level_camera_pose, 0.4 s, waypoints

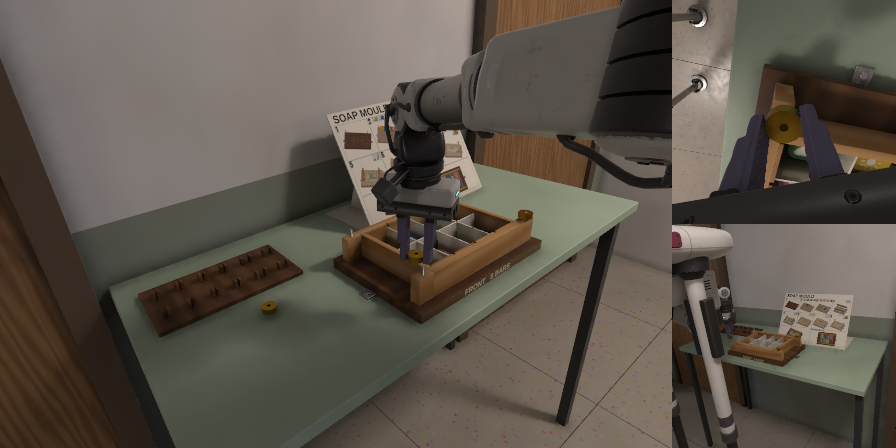R 103 326 553, 0 100 0, -89 0 46, 26. Base. Camera 445, -3 44 90, 100 7 0
R526582388500600500411500546026 B500500500

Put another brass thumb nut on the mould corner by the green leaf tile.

R529583391500600500404500529013
